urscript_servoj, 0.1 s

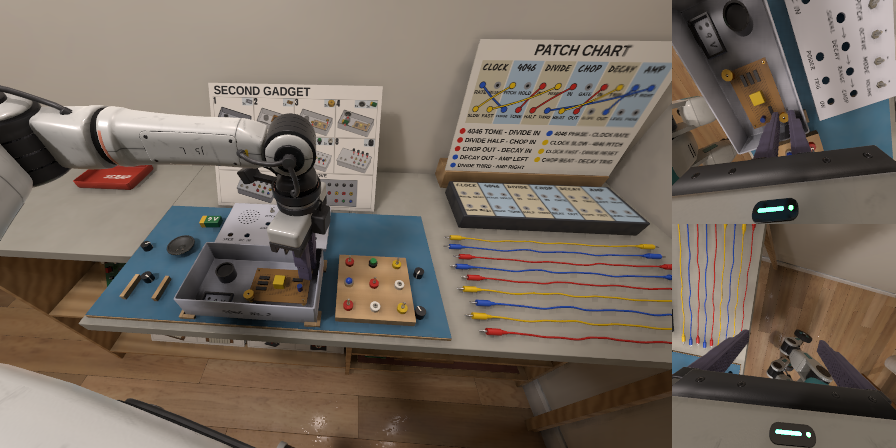R joints 164 79 -128 117 -62 115 -70, 300 -386 254, 0 0 -100, -94 -33 0, 128. L joints 95 43 -97 112 -88 85 -19, 415 167 44, 0 0 -100, 100 3 0, 16. Torso joints 305. Base. Camera 148 24 457, 68 21 -70, 30 -95 0
servoj([2.8538, 1.3816, -2.2322, 2.0380, -1.0896, 2.0113, -1.2147]) # right
rq_move(0) # right
servoj([1.6574, 0.7538, -1.6971, 1.9629, -1.5381, 1.4838, -0.3382]) # left
rq_move(223) # left
set_torso([0.305])
set_base([0.000, 0.000, 0.0000])

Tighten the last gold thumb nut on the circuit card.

servoj([2.8524, 1.3858, -2.2341, 2.0426, -1.0936, 2.0091, -1.2143]) # right
servoj([1.6580, 0.7529, -1.7039, 1.9625, -1.5397, 1.4777, -0.7830]) # left
rq_move(255) # left
set_torso([0.307])
